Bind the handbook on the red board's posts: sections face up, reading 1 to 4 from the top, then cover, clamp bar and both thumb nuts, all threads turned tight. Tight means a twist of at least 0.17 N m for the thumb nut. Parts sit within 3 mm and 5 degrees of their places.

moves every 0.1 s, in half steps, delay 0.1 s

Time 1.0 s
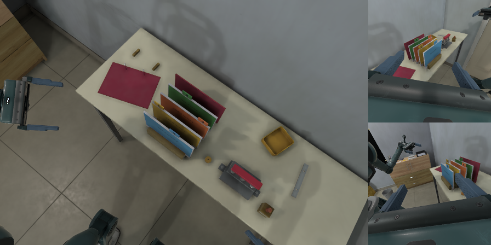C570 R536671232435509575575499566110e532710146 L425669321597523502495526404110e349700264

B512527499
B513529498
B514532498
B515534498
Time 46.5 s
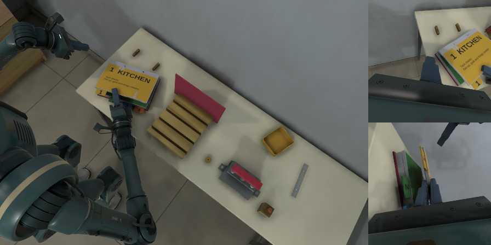C570 R445725362474500597500400500007e479708238 L421712398563571532545500411000e325712363

R501502501485502505500
R500504503476500508500
R500504506469500509500
R500504503465500511500
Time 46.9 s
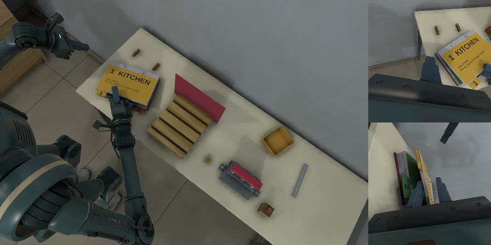C570 R446726362474512596504401513033e477708237 L421712398563571532545500411000e325712363

R500504497462500511500
R500506494462500511500
R497506492462500511500
R495506487462500511500
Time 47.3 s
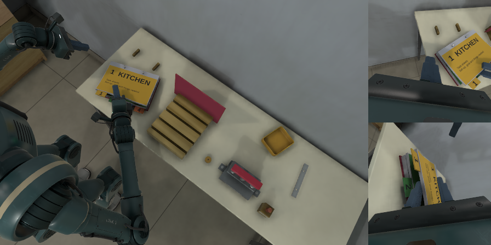C570 R446727362472535589512409539034e473712238 L421712398563571532545500411000e325712363

R494506483462500511500
R494506480462500511500
R494504475462500511500
R491498469461502513500
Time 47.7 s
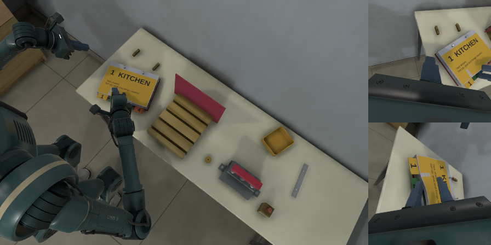C570 R444728358468555577519424562034e474712242 L421712398563571532545500411000e325712363

R489482468464502512500
R488444475468506514500
R494410483472510512500
R507396501472514512500e525482587
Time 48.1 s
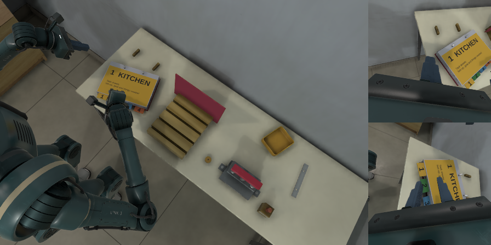C570 R442720352465570562528444578034e479710249 L421712398563571532545500411000e325712363

R523398516471516514500e526474604
R541408533472516515500e529462609
R555420546472516515500e530450605
R567436557472514515500e524444594
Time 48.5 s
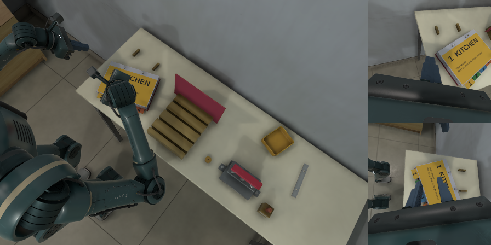C570 R449700357464578551542464583034e485704269 L421712398563571532545500411000e324712363

R573452563474514514500e528434576
R581470568478514512500e530428561
R584482571479514511500
R588490567481512512500
